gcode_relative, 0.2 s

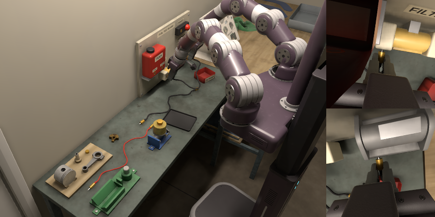R 622 -266 109, 27 5 -96, 18 -98 0, 13. L 586 -51 84, 30 5 -95, 17 -99 0, 13. Base. Camera -262 957 959, 51 -57 -64, -73 -68 3

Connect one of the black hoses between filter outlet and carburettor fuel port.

T1 G91 G1 X9.1 Y1.9 Z0.6 A0.0 B0.0 C0.0 S0.0
T2 G91 G1 X8.9 Y1.9 Z0.6 A0.0 B0.0 C0.0 S0.0
M100 (base) -0.5 -0.2 -0.1
